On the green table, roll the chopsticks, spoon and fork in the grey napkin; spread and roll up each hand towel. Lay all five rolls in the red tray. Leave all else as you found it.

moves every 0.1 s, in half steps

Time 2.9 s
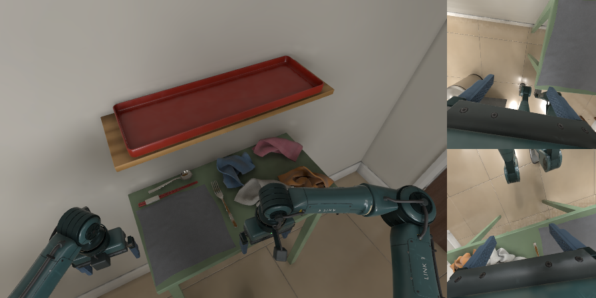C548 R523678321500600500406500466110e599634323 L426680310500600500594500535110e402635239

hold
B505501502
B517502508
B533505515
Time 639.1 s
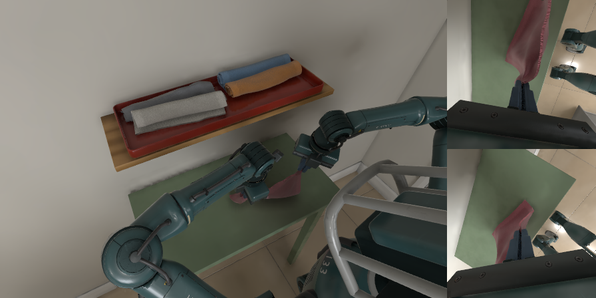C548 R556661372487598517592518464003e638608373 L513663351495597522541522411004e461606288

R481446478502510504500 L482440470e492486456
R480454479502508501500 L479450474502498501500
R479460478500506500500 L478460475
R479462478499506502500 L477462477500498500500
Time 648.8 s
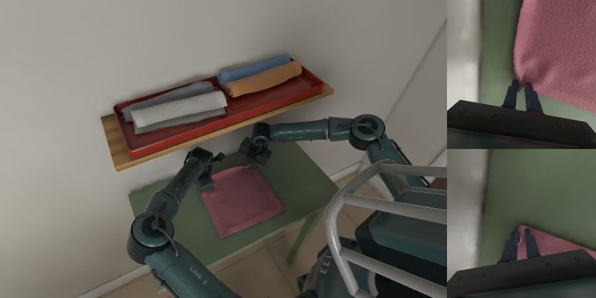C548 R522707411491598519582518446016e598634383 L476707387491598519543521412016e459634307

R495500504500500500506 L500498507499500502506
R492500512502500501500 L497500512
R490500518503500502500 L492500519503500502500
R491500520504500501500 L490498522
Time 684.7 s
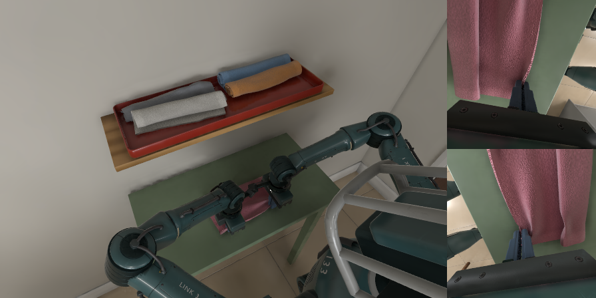C548 R539710368499600502456498590004e610634385 L502710347500600502544502410003e453628295

R503506502500500500497 L498504499497500501504
hold
hold
R498484511504500501504 L493482510505500503500
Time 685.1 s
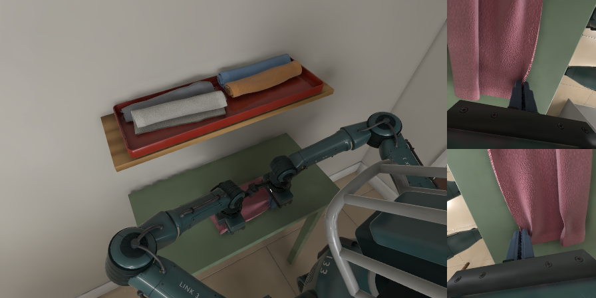C548 R539710368499600502456498590004e610635385 L502710347499600502544502410003e453628296

R494464520512500503500 L489462519511500505500
R488456528517500507500 L485456526514500507500
R486460531519500508500 L482460529518500510500
R485462533519500508500 L483464532519498511500
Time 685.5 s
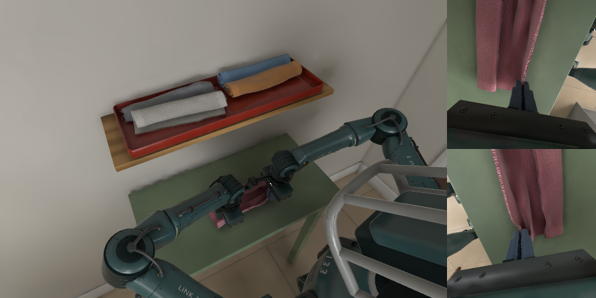C548 R537702373494599512456487589004e611630384 L499702352495599512543513411003e453625293

R485464533519500508500 L483464532519498511500e506478492
R483468535519500511500 L483470532518500510500e506480495
R484474538519500511500 L483474535518502510500
R485478536520502509500 L482476536520500509500
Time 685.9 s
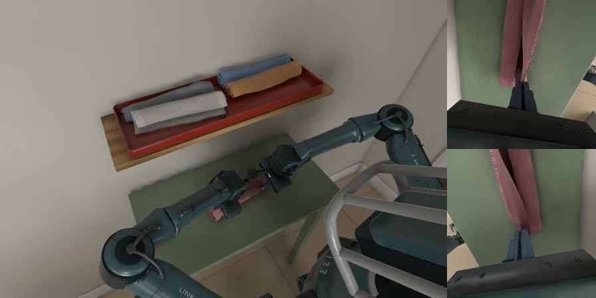C548 R533695379488596524457473586004e612626383 L496696358489597524542526413003e454621292

R485480533519502508500 L483478532519500508500
R489486519511500505500 L489488519511500505500
R497494508 L495496507
hold
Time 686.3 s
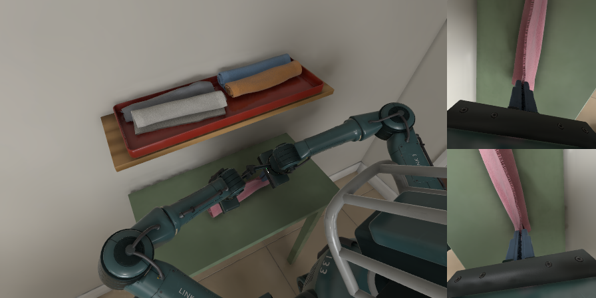C548 R531692385484593533459463584004e612624383 L494692364484593534541537417003e454620291

hold
hold
hold
R492516519506500502500 L490508518505500503500
R483532535512500503500e484510501 L481518535510500507500
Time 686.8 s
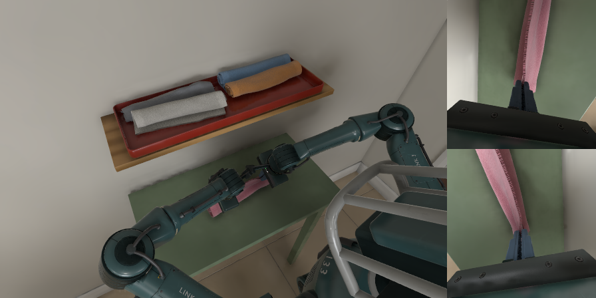C548 R530694387483592536460460582004e612625383 L493693366483592536540540417003e454621292

R482538541508500503500 L478530543
R484532538500500500500 L480532540500500500500
R488530528493500495500 L484530530492500497500
R491526520487500494500 L488528521487500494500
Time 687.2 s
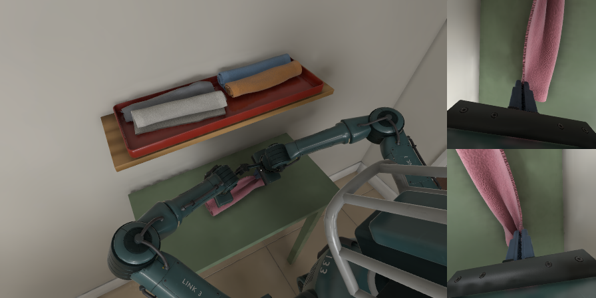C548 R527700394483592535459461583004e609629384 L489699373483592535540539417003e455625297

R493522517486500493500 L491526516486500493500
R493520517484500491500 L490524515483500493500e512512525
R493518517479500488500 L489522517478500490500e516512530
R493514517471502485500 L488518518470500487500
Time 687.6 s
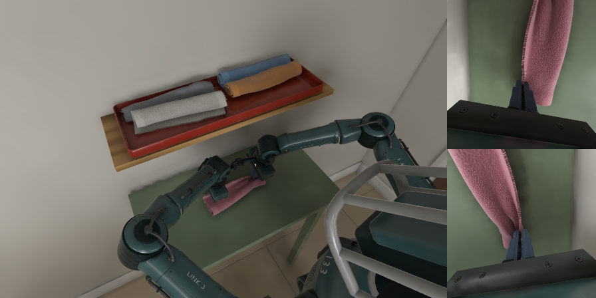C548 R525705397491598520457478588004e605634384 L487704378491598520543522412003e457628302

R494514515470502484500 L490516515469500486500
R498516511471500485500 L496516509473500486500
R499510504483498493500 L498510503484500491500
R499504502495500497500 L498504499492500497500
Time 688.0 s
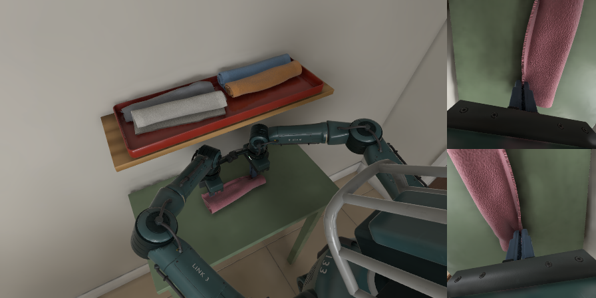C548 R524707399498600503456496590004e599639384 L486707380499600504543504410003e461633309

L498500499
hold
R502502501500500500500
hold
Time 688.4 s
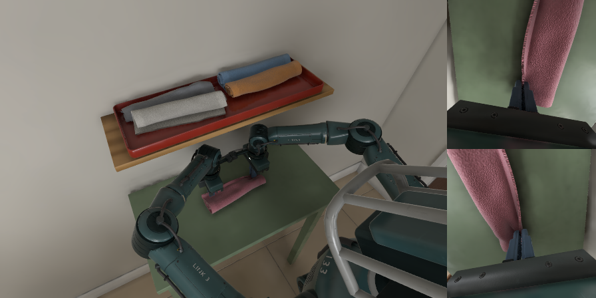C548 R524707399499600503456496590004e598639383 L486707380499600503544503410003e461633309

R502500501500500500510 L497500505500500500490
L494500513
R501500503 L489502519
R499498502 L490502522
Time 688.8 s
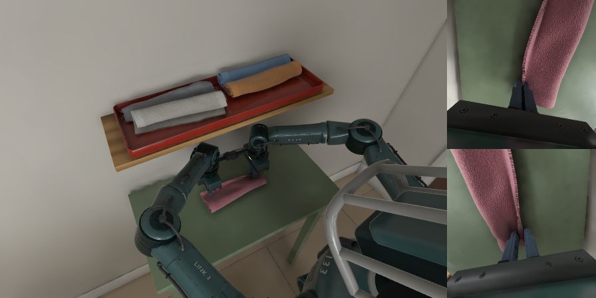C548 R524707400499600503456496590014e598639384 L485707382499600503544503410003e462634311

R497500505 L490500518500500500511
R494500508 L495500511
R494502513502500501500 L498502506
R493502514503500502503 L499502504
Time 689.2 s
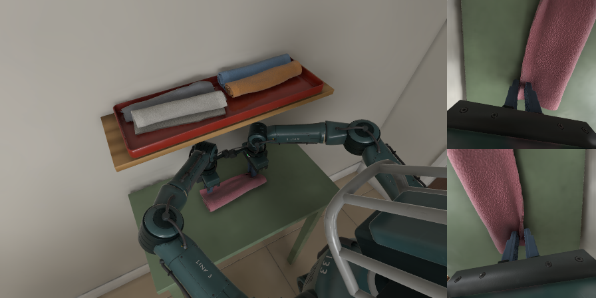C548 R523707402498600504456495590014e597640383 L484707385499600503544503410014e463635312

R490502518 L497500508502500501500
R488502521504500501500 L493500514505500503500
R489504524504500501497 L489502519505500503500
R489504524505500503500 L488502521505500503503
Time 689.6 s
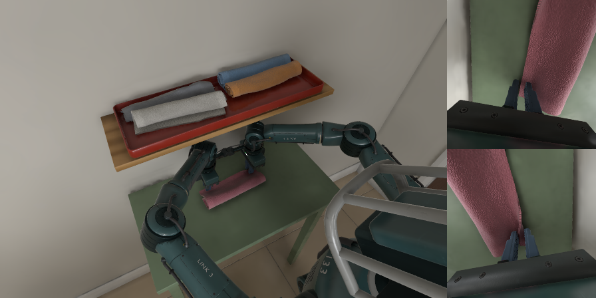C548 R521707405498600506456493590015e594641382 L482707387497600505543506410014e464636313

R488504528508500506504 L487500525509500504504
R483502535514500507500 L487500530517500507500e503492502
R485486529515500506512 L489486524516500509512
R492458512511500505500 L497458508511500505500
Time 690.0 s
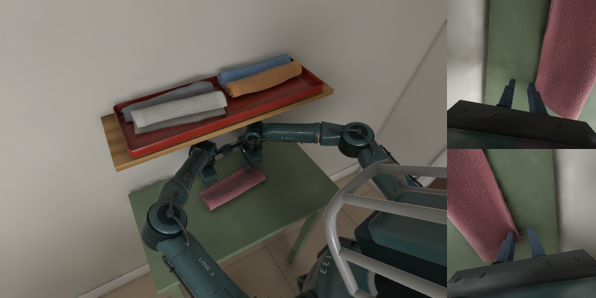C548 R518706412493599516457483589031e593641382 L480705393492599515543517411030e465635314

R507448486503500502523 L511450481504500501524
R522464457496500499500 L524464451497500498500
R530480438491500496500 L532482432491500496500
R533486431489500495500 L535486427489500495500e481476468
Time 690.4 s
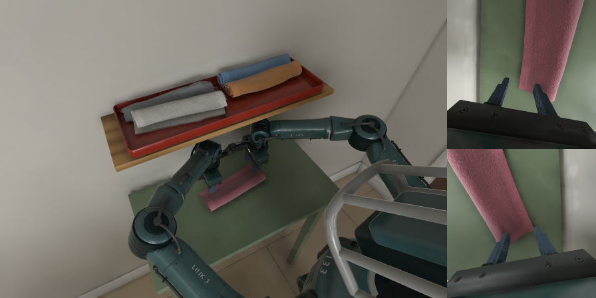C548 R522698402494599512457486589050e599635383 L485698382494599513543514411050e461629307

R527488446492500494500 L530488443491500496500e488480475
R513494475 L515494471e495490489
hold
hold
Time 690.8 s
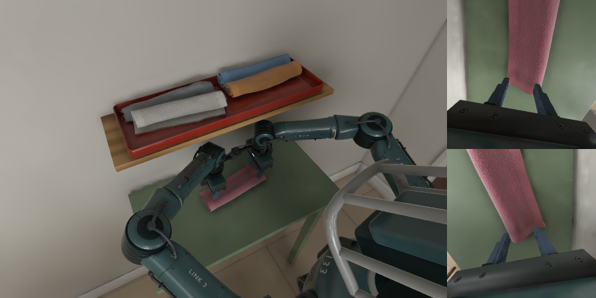C548 R525697397496599510456489589050e602633383 L487697376495599510543511411050e459626304

hold
R506522492489500495508 L510524485489500495524
R510540485480500491500 L519548472481500489500
R506538487485500494500 L515550479484500491500
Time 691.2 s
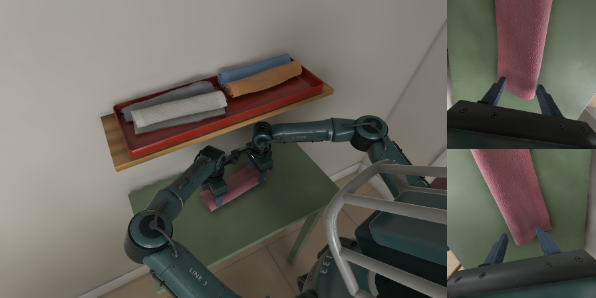C548 R526703395500600501456499590058e601636384 L490704373500600501544501410068e459630305

R501522496 L506536492
R501516498 L501530498
R502516501 L499528502
R500516500 L497518505
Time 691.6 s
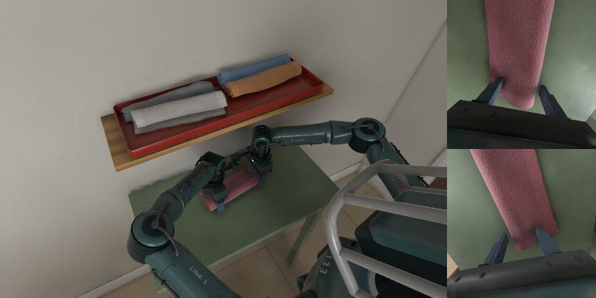C548 R526706395500600500456500590058e601639384 L490709373500600500544500410074e459633307

R500514500 L494506508
R499516502 L492504512
R499514502500500500496 L494504513500500500492e507498507
R500508500e494494498 L497500505
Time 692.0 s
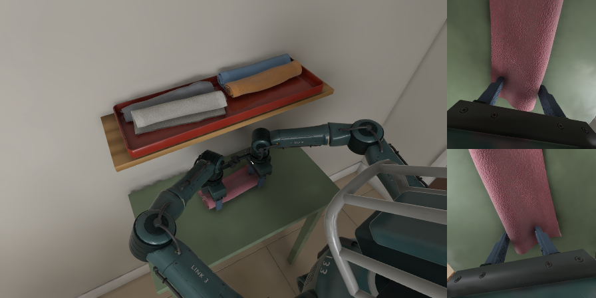C548 R526709395500600500456500590054e600640384 L489709375500600501544501410067e460634308

R500502500500500500495e498494499 L501496498498500499487
L503496492
R500502500498500499495 L503498495500500500491
R500500500 L503498495
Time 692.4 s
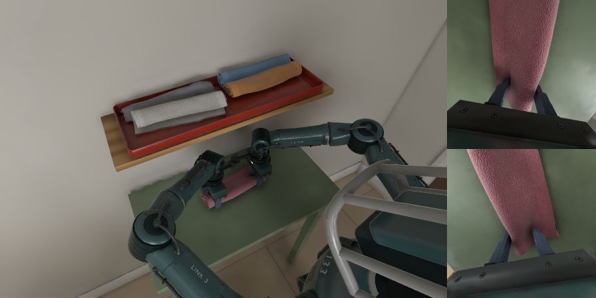C548 R526709395500600500456500590044e600640384 L489709374500600501544500410049e460633308

R500500500500500500495 L503498495500500500493
R500498500 L502498497
R500498500500500500494 L500496500500500500493
R500496500 L500496500
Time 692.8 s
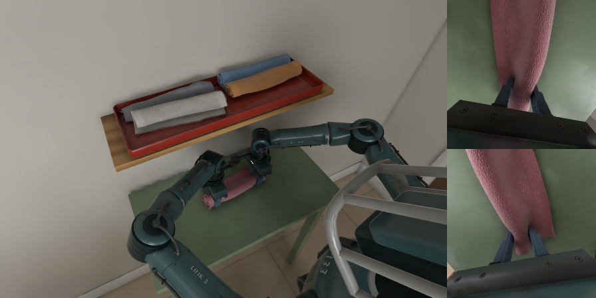C548 R526709395500600500456500590034e600639384 L490708373500600501544500410036e460632307

R500496500500500500494 L498498499500500500494
R500496500 L500496500
R500496500500500500495 L500496500500500500493
R500496500 L500496500
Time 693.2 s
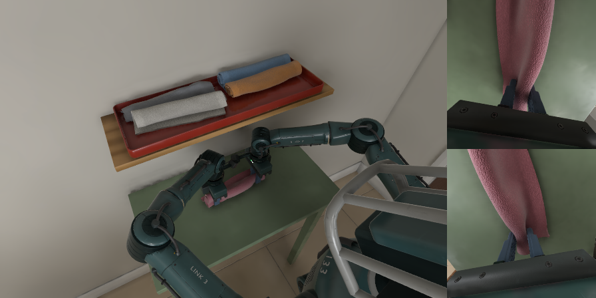C548 R526708395500600500456500590024e600639384 L490708373500600501544500410023e460632307

R500496500 L500496500
hold
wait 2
R502500501500500500497 L500500500500500500497
R502498501 L500498500
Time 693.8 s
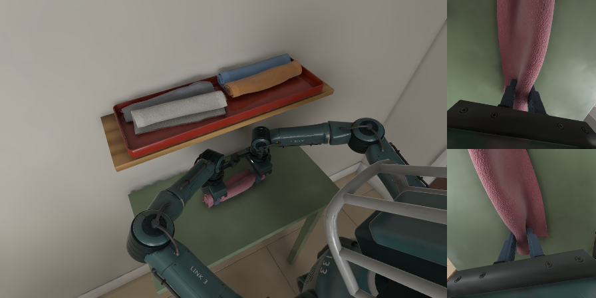C548 R526707395500600500456500590024e600639384 L490707373500600501544500410023e460632307

R500498500
L500500500500500500497
hold
R500500500500500500497 L500500500500500500497
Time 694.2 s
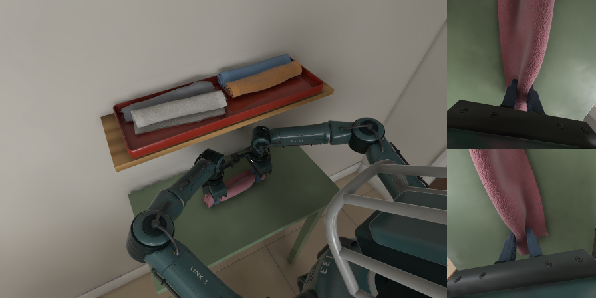C548 R526707395500600500456500590021e600639384 L490707373500600501544500410019e460632307

hold
R500500500500500500497 L500500500500500500497
hold
R500500500500500500497
hold
R501498498 L499498497
R502478489504500501500 L501478491505500503500
R506456477509500504500 L505458482510500507500
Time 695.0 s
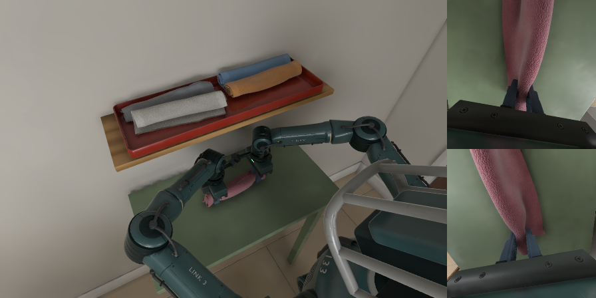C548 R526704394499600503456497590019e601637384 L490704372499600503544503410018e459631306

R508446464514500507500 L507446468513500506500
R507448454514500507500 L505446460513500506500e482460449
R506448448514500507497 L503448456514500507500e482460444
R506446448513500506500 L504448455514500507500e484464443
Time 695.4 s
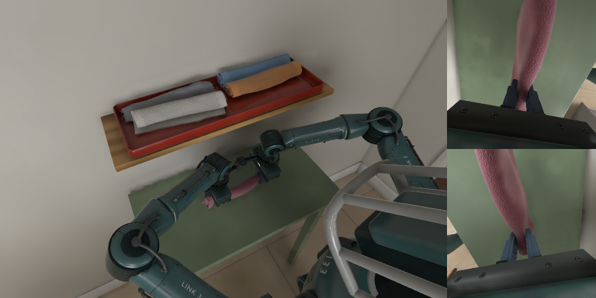C548 R528692384493599514457485589017e606628383 L491692363493599513543515411018e455623295

R502444451511500505500 L502444455511500505500
R498442453508500503497 L500440454506500502500
R497438452506500502500 L498438453504500501500
R498438453503500502500e496456481 L498440453505500503500
